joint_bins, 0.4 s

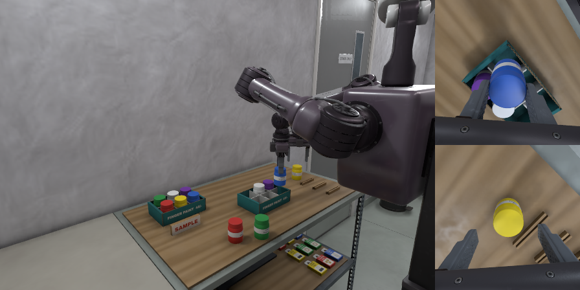R joints 108 34 -129 69 -68 24 -14, 594 -307 120, -1 0 -100, -66 -75 0, 80. L joints 111 2 -112 86 -71 22 42, 470 -40 163, 0 0 -100, -75 66 1, 46. Torso joints 804. Base. Camera -253 769 553, 80 -54 -26, -57 -82 -2

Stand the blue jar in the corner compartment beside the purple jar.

128 128 128 128 128 128 128 185 122 128 125 128 132 121 129 94 128 128 128 128
